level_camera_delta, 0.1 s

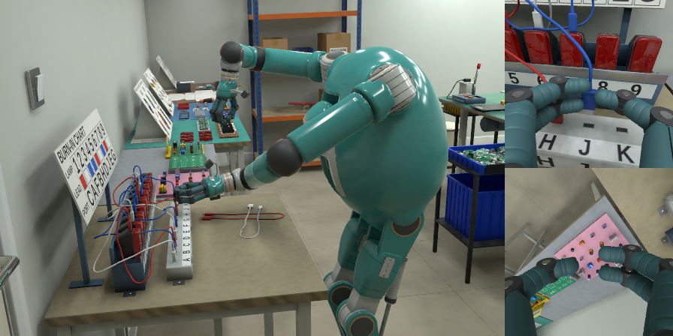R -108 348 1705, -16 98 9, -51 -1 -86, 19, tips 0 -19 130, 12 18 131, -12 18 130. L -250 503 1442, -96 10 -25, -24 2 97, 7, tips 0 14 130, 12 -7 132, -12 -13 131. Base. Camera 587, -1 29 96, 100 4 0

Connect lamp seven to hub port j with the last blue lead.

R501501500500502499501t500500500i500500501m500500501 L500503500501500500493t500489493i500510494m500510495 B500500500
